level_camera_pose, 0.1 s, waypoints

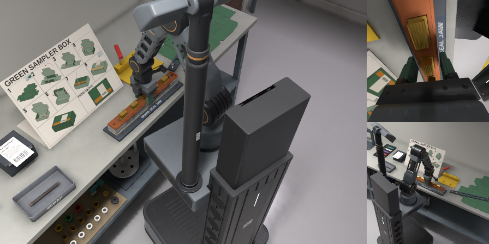R -133 1108 1034, 0 100 0, 79 0 -62, 50. Base. Camera 1168, 2 77 63, 100 -2 0
R467777508500600500579500438050 B500500500

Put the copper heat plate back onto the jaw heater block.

R467777508501600499579499438062 B500500501
